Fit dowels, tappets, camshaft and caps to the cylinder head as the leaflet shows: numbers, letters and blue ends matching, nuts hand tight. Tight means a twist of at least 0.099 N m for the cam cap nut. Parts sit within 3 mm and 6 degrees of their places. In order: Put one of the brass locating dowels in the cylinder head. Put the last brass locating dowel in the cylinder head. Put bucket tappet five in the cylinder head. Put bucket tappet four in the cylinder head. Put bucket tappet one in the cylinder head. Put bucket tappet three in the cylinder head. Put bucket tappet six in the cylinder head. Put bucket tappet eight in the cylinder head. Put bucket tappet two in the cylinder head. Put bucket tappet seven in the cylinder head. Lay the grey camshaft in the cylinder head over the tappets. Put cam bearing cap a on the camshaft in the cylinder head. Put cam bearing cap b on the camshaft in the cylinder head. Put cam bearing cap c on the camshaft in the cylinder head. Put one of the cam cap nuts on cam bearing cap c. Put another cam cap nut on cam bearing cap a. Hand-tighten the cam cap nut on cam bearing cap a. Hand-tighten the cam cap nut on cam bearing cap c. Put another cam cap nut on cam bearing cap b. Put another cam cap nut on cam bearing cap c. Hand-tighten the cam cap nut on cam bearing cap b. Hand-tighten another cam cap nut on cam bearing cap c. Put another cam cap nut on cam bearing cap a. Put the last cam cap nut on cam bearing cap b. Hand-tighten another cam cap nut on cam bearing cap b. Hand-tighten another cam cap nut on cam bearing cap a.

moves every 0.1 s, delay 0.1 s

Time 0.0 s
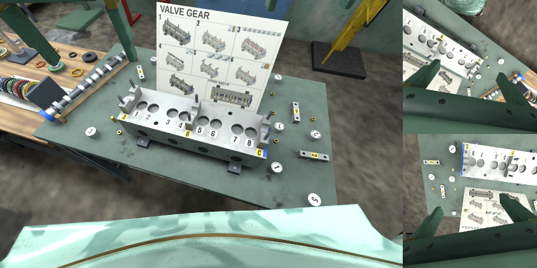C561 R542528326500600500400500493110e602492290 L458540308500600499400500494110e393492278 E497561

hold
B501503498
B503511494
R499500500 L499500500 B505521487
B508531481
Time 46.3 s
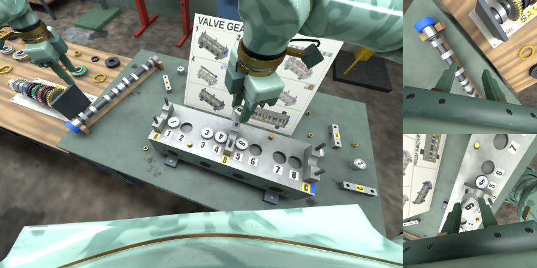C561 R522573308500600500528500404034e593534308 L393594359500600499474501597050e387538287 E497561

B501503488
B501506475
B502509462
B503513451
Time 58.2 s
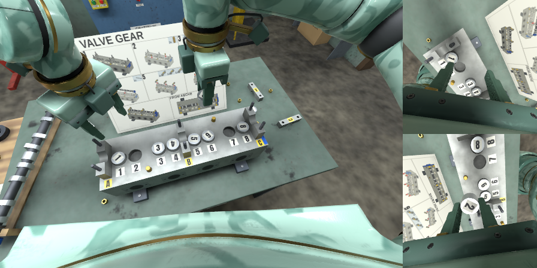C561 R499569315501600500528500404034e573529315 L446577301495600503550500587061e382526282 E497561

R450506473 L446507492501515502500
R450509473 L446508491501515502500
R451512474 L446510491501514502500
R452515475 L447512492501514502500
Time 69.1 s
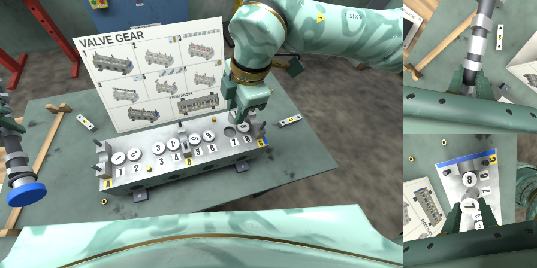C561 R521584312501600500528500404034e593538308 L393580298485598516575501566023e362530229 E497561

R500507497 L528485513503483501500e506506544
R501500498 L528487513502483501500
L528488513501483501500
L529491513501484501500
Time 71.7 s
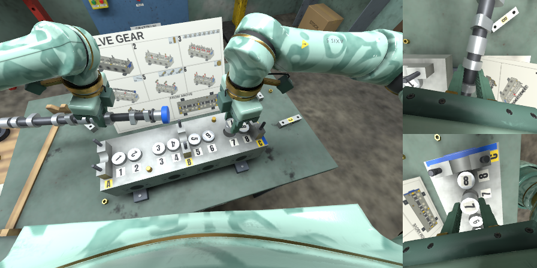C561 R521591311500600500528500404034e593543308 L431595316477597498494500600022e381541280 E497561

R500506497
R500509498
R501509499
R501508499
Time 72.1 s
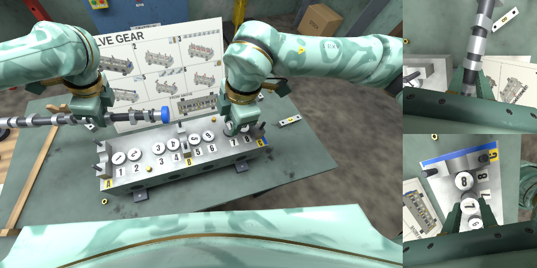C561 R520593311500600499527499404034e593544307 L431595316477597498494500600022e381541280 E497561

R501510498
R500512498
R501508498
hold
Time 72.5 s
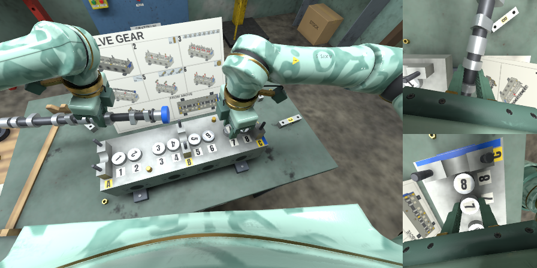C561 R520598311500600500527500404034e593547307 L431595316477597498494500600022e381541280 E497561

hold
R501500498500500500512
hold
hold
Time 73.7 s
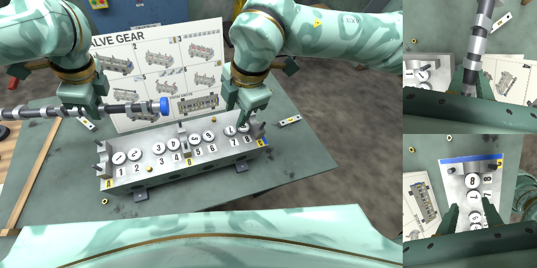C561 R523583315500600500547500412046e594537308 L433584315476597498493500600022e382534282 E497561

R519486529500456500500 L544475493501497501500
R518494529501455500540 L546480492501498501500e532484526
R518500529501455500540 L547484491500498501500e536488526
R518504529501455500540 L548487491500497501500e540484524
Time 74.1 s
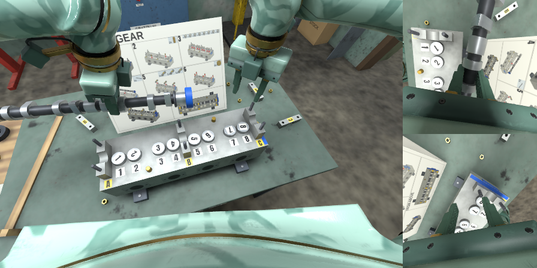C561 R530577327500600500591500458063e599527305 L451576312475597497487500599023e393524292 E497561

R518507529501454501530 L548489491500497501500e540481520
R518510528500455500500 L548491490500497501500e543484518
R518513528501455500500 L548493490500497501500e545487516
R517516529501455500500 L548497490500497501500e546491514
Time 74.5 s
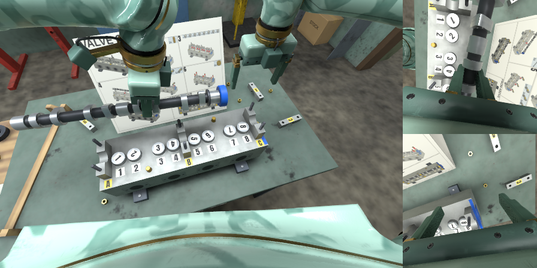C561 R538581340500600499597500524108e600524304 L471574309476597496482500598023e410519301 E497561

R518518529501455500500 L547500491500496501500e546494511
R518519528500454500500 L546504491500496501500e547499509
R518521528500454500500 L543510491500497502500e545505507
R517524528501455500500 L535517491500498502500e537511505
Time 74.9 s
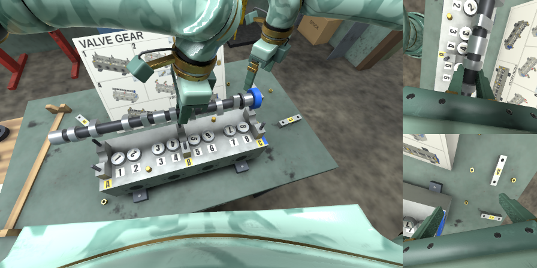C561 R545589353500600499561501579108e599524305 L490577306476597495475499597023e429518306 E497561

R517527529501455500500 L523520495500499501500e525511502
R517531528501455500500 L511515496e514509501
R516535528501455500500 L503504497e508502500
R514539524501461500500 Le505496500
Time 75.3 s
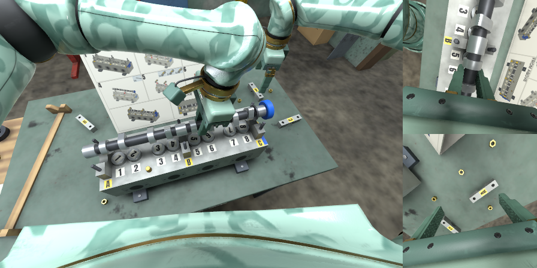C561 R553601366500600500499500600108e595529308 L499586304477597495474499597023e439526308 E497561

R510538517501472500500 Le503495500
R506530509500484500500 L500494499499499502500e503495500
R502514503501493500500 Le503493499
L500494498e503493499
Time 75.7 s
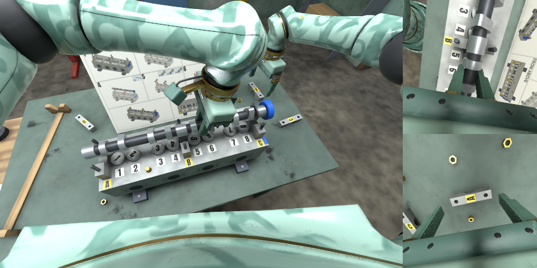C561 R557615373500600499464500593108e588538310 L499586304477597494473499596023e440526308 E497561

L500494497500501503500e503493499
Le503494500
L501494500e502495500
Le502495500
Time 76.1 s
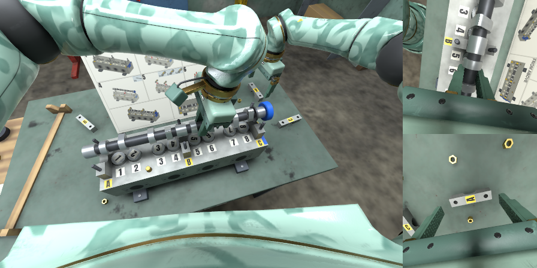C561 R557616373500600500463499593108e587539310 L499586304476597495474499597023e440526308 E497561

Le501493499
Le500492499
Le500493499
L499494497e500492499
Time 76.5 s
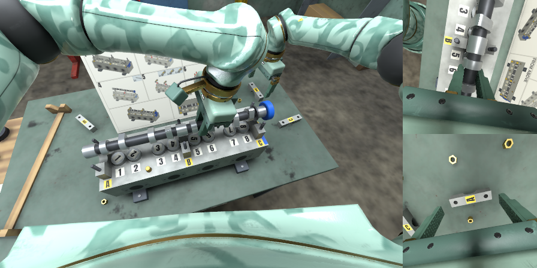C561 R557615373500600500463499593108e588539310 L499586304476597495474499596023e440526308 E497561

R499498499 L499494496e500492499
Le501493499
L500494498499500503500e502494500
Le501493500
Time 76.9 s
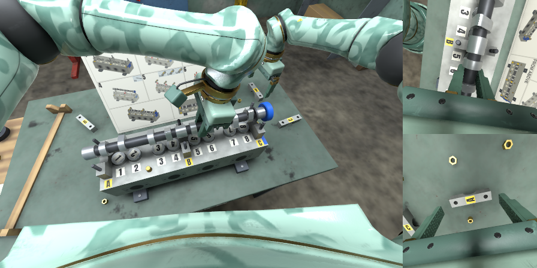C561 R556615373500600500463499593108e587539310 L499586303476597494474499596023e440526308 E497561

Le500493499
Le500493499
Le500493499
R500504499 L500495499498500501500e498495499
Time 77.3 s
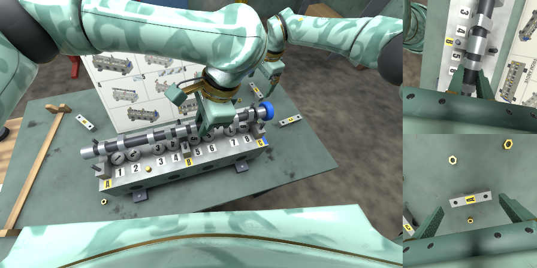C561 R556615373500600500463499593108e588539310 L499586303476597494474499596023e440526308 E497561

R500511500499500499500 L501497501496499499500e495502500
R500515500 L501502501496499499500e495506500
R500518499 L500508500e499506500
R500513499 L500508499499500503500e501504500
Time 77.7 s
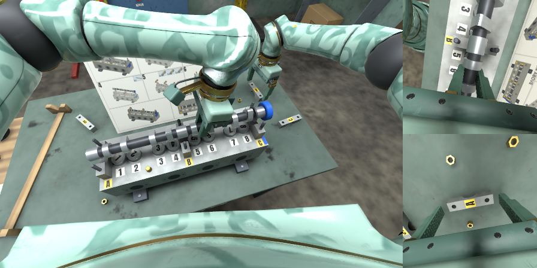C561 R557621373501600499463501593108e585542311 L499589304480597490473504596023e438530308 E497561

R500507498501500500460 L500507497e502503501
R500501499501500500460 L500505498e502501500
R500499500500500500460 L500503499e500501500
R500499499500500500490 L500500499e501498500
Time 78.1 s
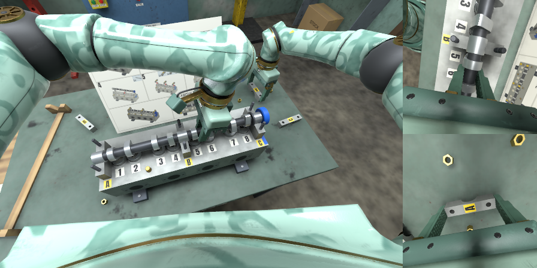C561 R556624373501600500463500593089e584544311 L499594304479597490473504596023e439534308 E497561

R500499498500500500490 Le500496500
R500499499500500500490 Le499495500
Le499496500
Le499496500
Le499496500
Le499496500
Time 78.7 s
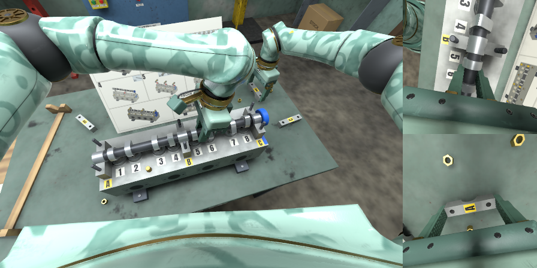C561 R556624373500600500463501593089e584544311 L499595304478597490473504596023e439535308 E497561

Le499496500
Le499496500
Le499496500
Le499496500
L500502499500500500537e499496500
R500491499500501500500
R500480499
R496466495500507500500 L499495499
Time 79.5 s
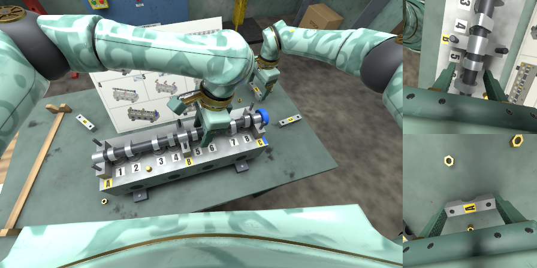C561 R556621373500600500464501593089e584544311 L499595304479597490473504596060e439534308 E497561

R490457488500516500500 L499487499
R483454481500525500500 L499473499
R478457475500532500500 L498461498
R475461472499538500500 L486459497501498499500
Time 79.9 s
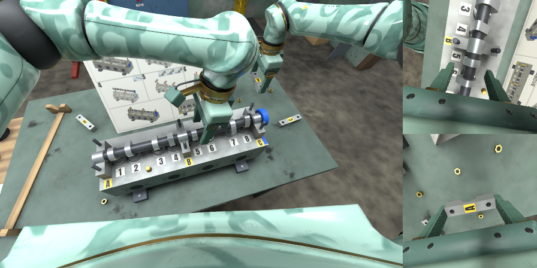C561 R551604367500600500490500600089e590533310 L499587304478597490473504596060e439529308 E497561

R473464469499542501500 L470464496501495498500e465475494
R470467468500543500500 L457474496501493498500
R470470467500544500500 L452482498501492498500
R470473467499544500500 L450487501501491498500
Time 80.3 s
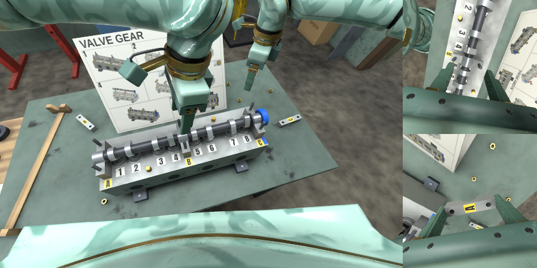C561 R540590355500600500549500587089e594526308 L485574303482598490466503594060e426517306 E497561

R471475467499544501500e497496501 L449490503501490497540
R470478467499544500500e493499503 L448493506501490497540
R470479467499545500500e491500504 L448495510501490498534
R470481467500545500500 L449496515502490498500
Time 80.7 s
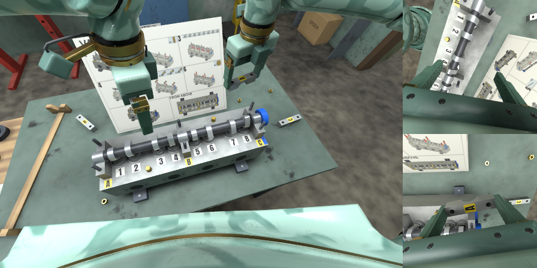C561 R527580341500600500592500539089e593523308 L464570305489599490453503588108e402516297 E497561

R471483467500544500500 L451498519502490498500
R471485467499543500500 L453500523502490498500e468512474
R470486468499543500500 L454501526503490499500e475515478
R470488468499544500500 L456502530503490499500e480513481
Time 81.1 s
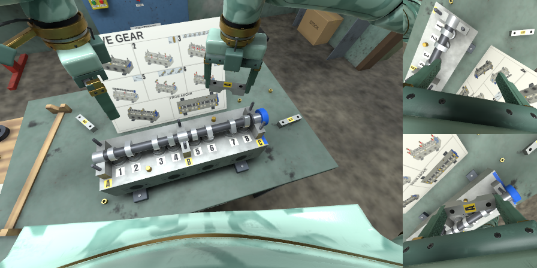C561 R515573327500600500597500474089e587523311 L444569314494599492441503581108e385519285 E497561

R471490467500544501500 L459504534503490498500
R472494467500544501500 L462506537503490498500
R472498468499544500500 L464507539503490499500
R475508472499538500500 L466509541503491499500
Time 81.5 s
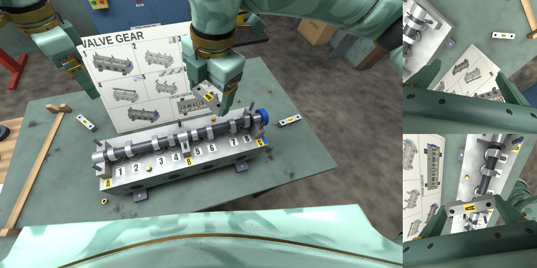C561 R503570313499600501561501421089e576527314 L427571329499600495430503571108e379524279 E497561

R480517477500530500500 L469511543503491499500
R489515486500518500500 L475516538503492500500
R496507494500507501500 L482520531503494500500
L489516519
